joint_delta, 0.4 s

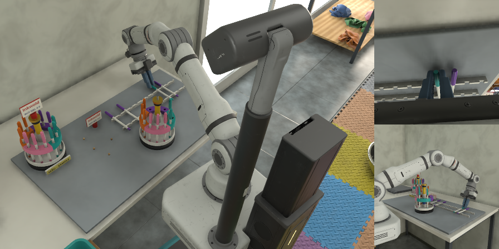R joints 8 60 60 -8 87 -15, 652 -119 32, -47 -7 -88, 16 -99 -1, 9. Torso joints 402. Base. Camera -361 610 1033, 51 -49 -70, -64 -76 6

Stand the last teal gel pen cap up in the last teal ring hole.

R532376646548393373497 B500500500
